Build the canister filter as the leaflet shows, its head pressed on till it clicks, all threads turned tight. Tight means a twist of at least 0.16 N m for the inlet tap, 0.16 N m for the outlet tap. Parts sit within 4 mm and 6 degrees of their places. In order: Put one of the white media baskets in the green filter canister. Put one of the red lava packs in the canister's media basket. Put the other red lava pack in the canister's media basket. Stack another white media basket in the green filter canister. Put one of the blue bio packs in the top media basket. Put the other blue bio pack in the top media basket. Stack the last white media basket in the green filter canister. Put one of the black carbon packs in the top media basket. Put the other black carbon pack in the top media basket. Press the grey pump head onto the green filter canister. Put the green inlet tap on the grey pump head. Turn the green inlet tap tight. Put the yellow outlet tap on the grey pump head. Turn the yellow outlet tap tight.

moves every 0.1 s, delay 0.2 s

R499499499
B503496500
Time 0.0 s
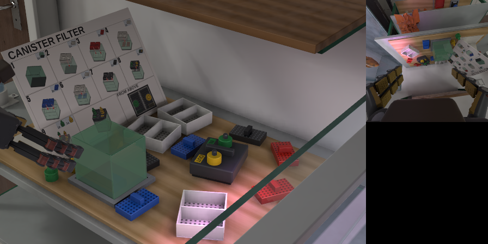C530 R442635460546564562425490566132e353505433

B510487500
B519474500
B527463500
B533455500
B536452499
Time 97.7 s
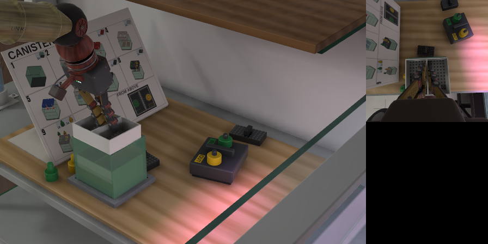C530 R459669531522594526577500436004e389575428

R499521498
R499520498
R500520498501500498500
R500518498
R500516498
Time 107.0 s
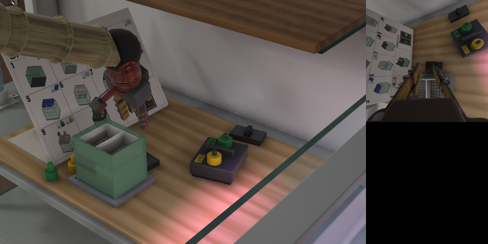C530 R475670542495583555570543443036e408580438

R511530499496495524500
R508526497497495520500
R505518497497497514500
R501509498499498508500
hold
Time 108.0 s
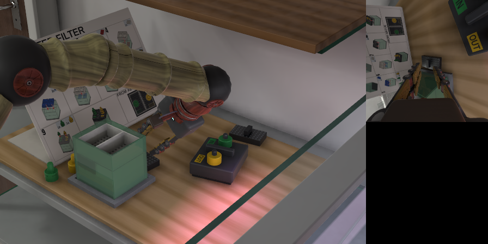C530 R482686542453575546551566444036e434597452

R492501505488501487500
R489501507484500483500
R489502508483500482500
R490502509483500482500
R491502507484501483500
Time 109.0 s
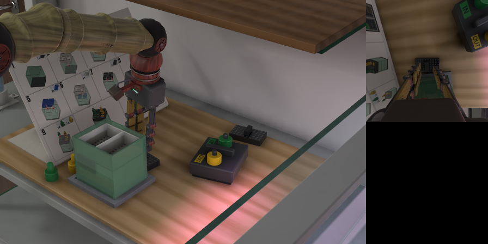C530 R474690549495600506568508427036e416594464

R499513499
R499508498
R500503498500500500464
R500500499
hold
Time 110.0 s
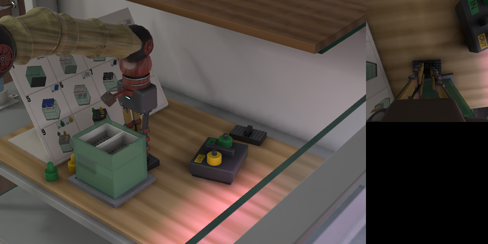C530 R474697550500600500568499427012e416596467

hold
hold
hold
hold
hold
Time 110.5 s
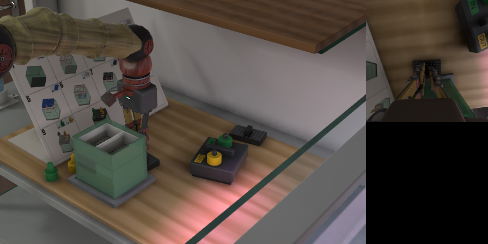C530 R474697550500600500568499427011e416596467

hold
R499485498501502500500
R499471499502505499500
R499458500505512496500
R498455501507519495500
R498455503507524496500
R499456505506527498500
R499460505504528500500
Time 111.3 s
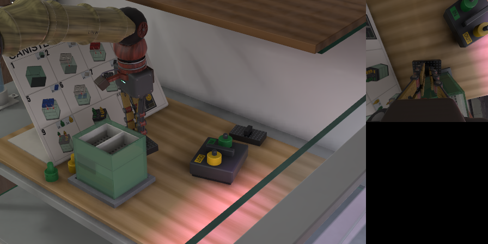C530 R473681551506600506552502415011e410589460

R498462503502528501500
R493468497501528503500
R488474491500528504500
R482483483500528505500
R478488478499528505500
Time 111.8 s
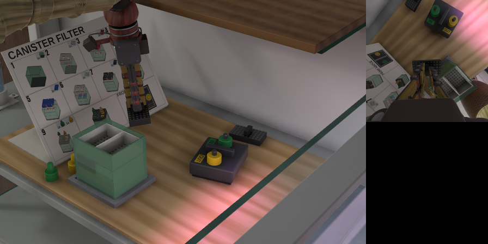C530 R472663552509599507506507400011e408586458

R475494474499528504500
R474497472498527504500
R474500472498527505500
R476501474498525505500
R481505480498519503500
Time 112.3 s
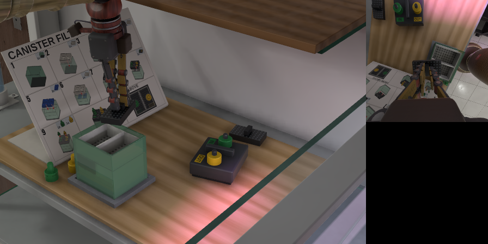C530 R460660541504600503458504409011e401581449

R487507486498513502500
R493505493
hold
hold
R500498498
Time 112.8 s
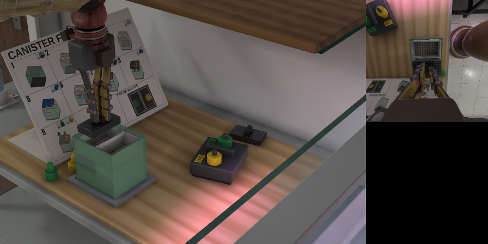C530 R453663534501600500436500423011e398579445

hold
hold
R501502498501501500500e503508503
R501506498501502501500
R501510498
R501509499
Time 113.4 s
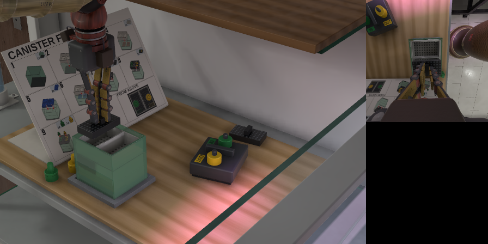C530 R453664534500600500436500423011e398581445

R500511499
R500510499
R500512498
R500518498
R500523498
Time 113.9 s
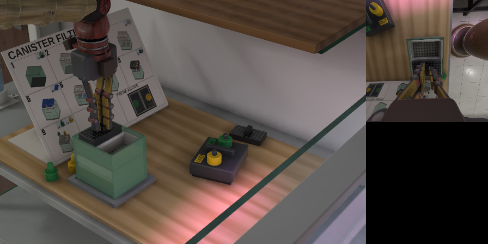C530 R453668534500600500435500424011e399581445

R501526498
R501526497
R501527497
hold
hold
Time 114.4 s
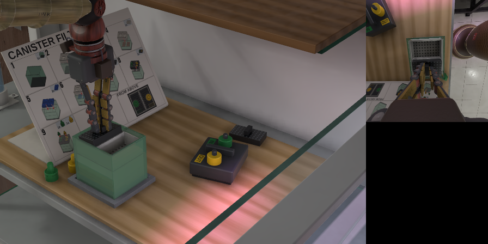C530 R453669535503600501435503424011e398581446

R501519497
R501510497
R501498497499499504500
R500487497
R499480497
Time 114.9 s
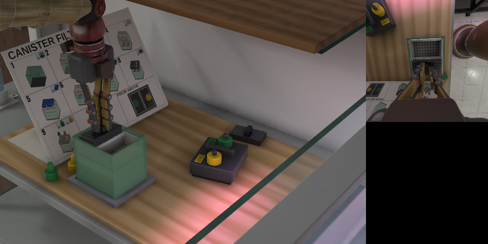C530 R453669535502600501436502423011e398581445

R497478497500500500500
R497485496
hold
hold
hold
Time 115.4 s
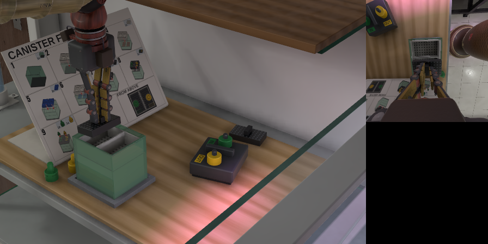C530 R453662534501600500436500423011e398580444

hold
hold
R500499499502500501500
R501500499503500503500
R502500498505500505500
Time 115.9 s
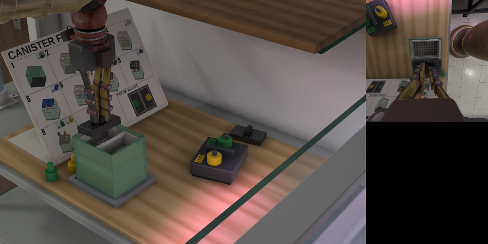C530 R453663534500600501436501423011e398580444

R502501498506500505500
R501502498505500504500
R500503499
R500504499501500501500
R501505499
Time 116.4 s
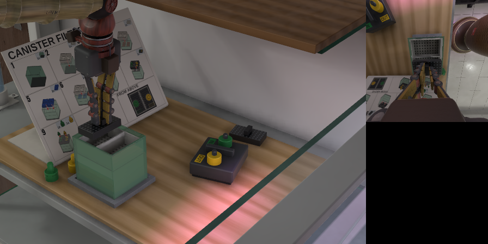C530 R453664534493599508436502423011e399580442

R501505498
R500505498
R499505498
R499504498
R500504499501500500500
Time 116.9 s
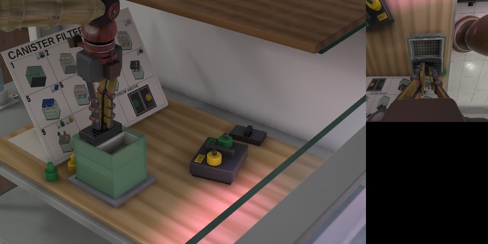C530 R454668534493599508436502423011e399580443

R500504499
R500504499
R500504498
R500504498
R500504498
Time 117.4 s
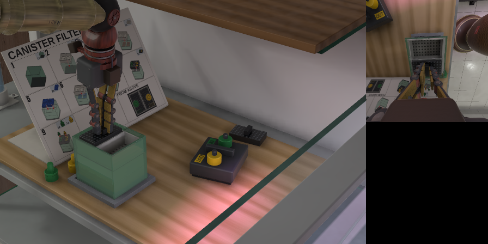C530 R454671534493599509436502423011e400581443

R499504499
R499505499
R499505499
R500505498
R500504498
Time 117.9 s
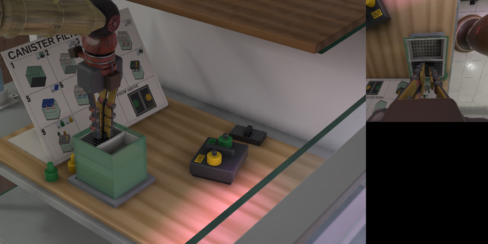C530 R453674534493599509436502423011e400581443

R500504498
R500502499
R500501499
R500500499
hold
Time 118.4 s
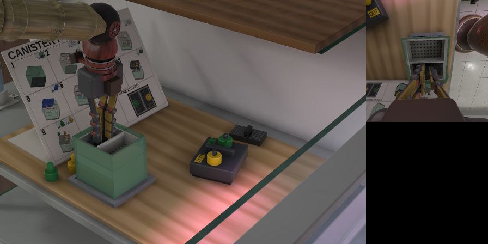C530 R454676534493599509436502423011e400581444

hold
R500499498500500501516
hold
hold
hold
hold
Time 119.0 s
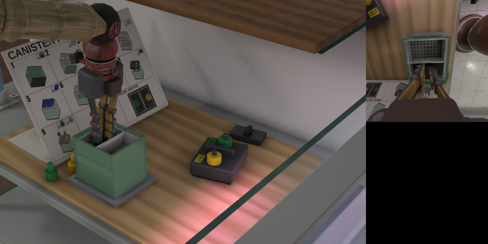C530 R454676534492599509436502423011e400581444

hold
hold
hold
hold
hold
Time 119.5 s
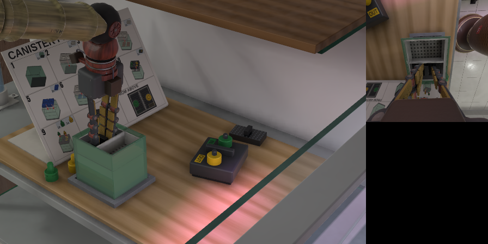C530 R454676534492599509436502423027e400581444

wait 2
R499487499500500500509
R501475499500499499500
R510469496501495497500
R521476491501490496500
R536485488502484493500
R546493487503480491500
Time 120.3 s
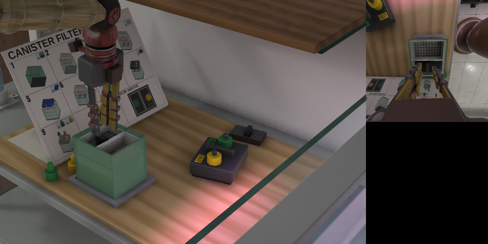C530 R457667533495599509441505419036e400580442

R549499486502478489500
R549500485502478488500
R549502485501477487500
R549504485501477487500
R549506486500478487500
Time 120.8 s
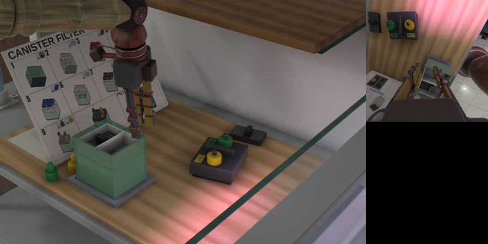C530 R481666526508599513477515404036e405581440

R549507486500478487500
R549508486499478486500
R549509486498478486500
R549509486497478486500
R549509486497478486500
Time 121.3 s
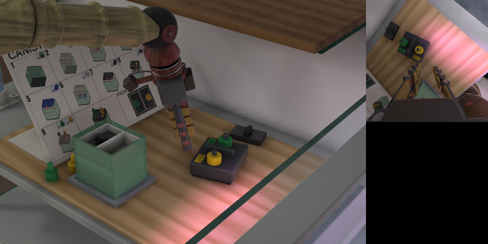C530 R506671520523596518519514403036e412583440

R549508486497479485500
R548509486496479485500
R548509486495479485500
R549509486494479485500
R549509487494480485500
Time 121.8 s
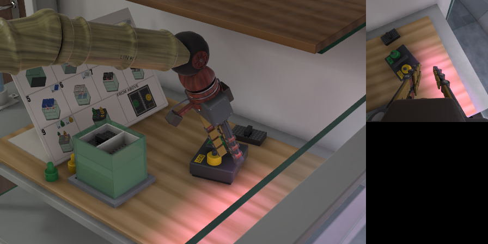C530 R531676513537590523555499417036e420587440

R548509487493481484500
R546509487493482484500
R543508488493483485500
R534506490494486488500
R524503493496490491500
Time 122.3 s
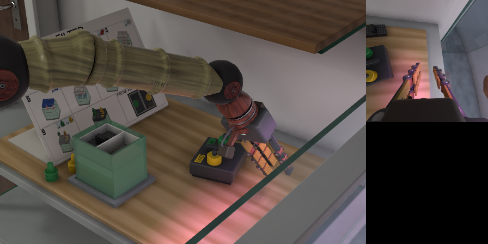C530 R555682506550583527576474441036e431593440

R512501496498495495500
hold
hold
hold
hold
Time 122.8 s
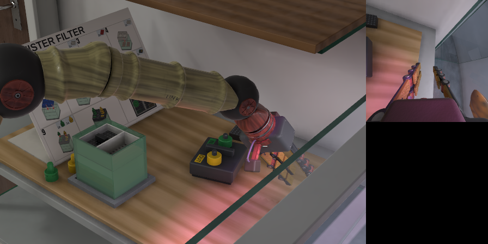C530 R561683505553580528579465449036e434595439

hold
R498498500
hold
hold
hold
hold
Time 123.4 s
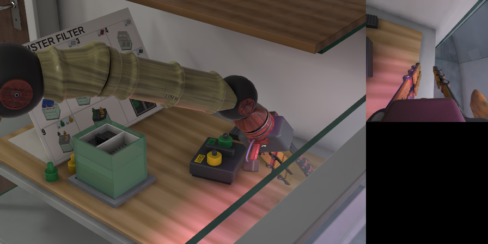C530 R561683505553580528579465449036e434595439

B502507500
B506518500
B510532500
R498499504 B514543500
B517553500
B520560500
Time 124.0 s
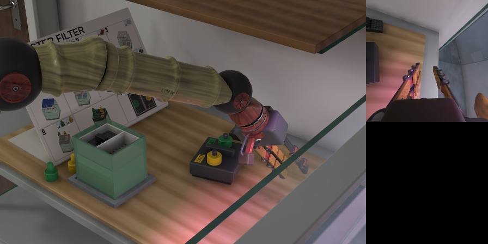C530 R557683516553580528579465449036e430595451

B521564501
B521564501
B519560500
B517554500
B514544500
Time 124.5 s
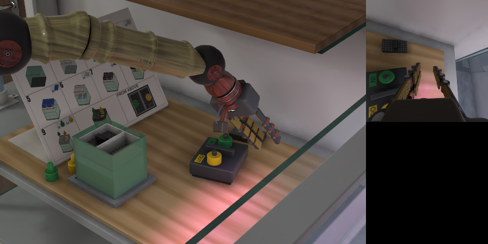C530 R546683547553580528579465449036e419595481

B511533501
B506519500
hold
hold
hold
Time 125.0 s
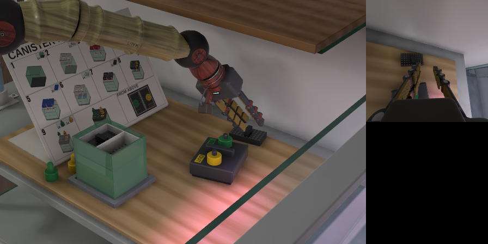C530 R541683561554580528579465449036e414595495

hold
hold
hold
hold
R494500506502500499500
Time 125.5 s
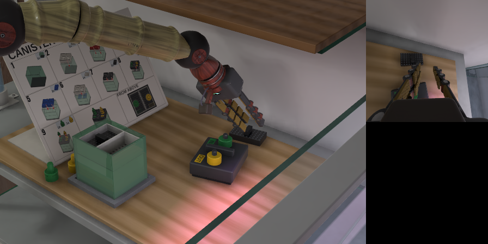C530 R541683561553580528579465449036e414595495

R489502514503499498500
R484505521505499496500
R482505522506499495500
R484506519505499496500
R489502514504499497500
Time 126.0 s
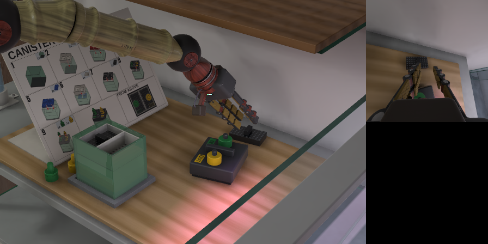C530 R536685568557575533578465448036e411594496

R494502507
hold
R499498499
hold
hold
R504502502500499505500
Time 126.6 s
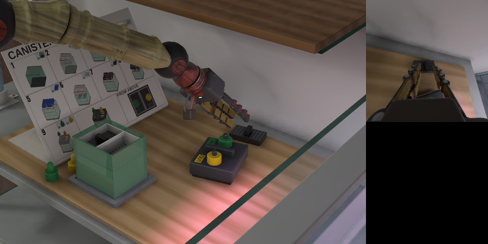C530 R533687572558573536577464447036e409594497

R510506505500498511500
R515510508500497516500
R515510509500497518500
R513506508500497517500
R511503507499497516500
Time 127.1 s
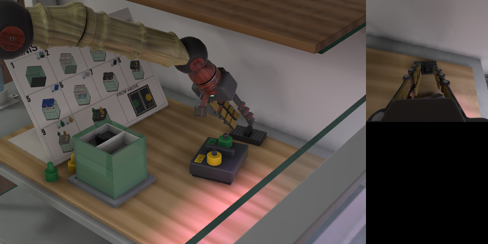C530 R538691575542583537584480450036e420601501

R508504506498497514500
R506505506496498513500
R504503504494499512500
R503498502492499511500
R500495498491499507500
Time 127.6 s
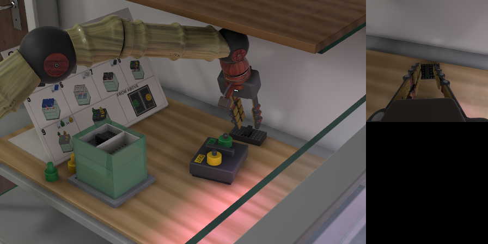C530 R543693578518592533589499453036e436617507

R498496496490499503500
R496501497
R497508499497500500500
R498510499
R499507499
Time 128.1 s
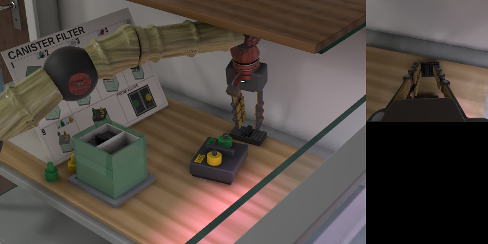C530 R543694577511597522589500454036e442627512

R499502499
hold
hold
R499499499500500500464
hold
hold
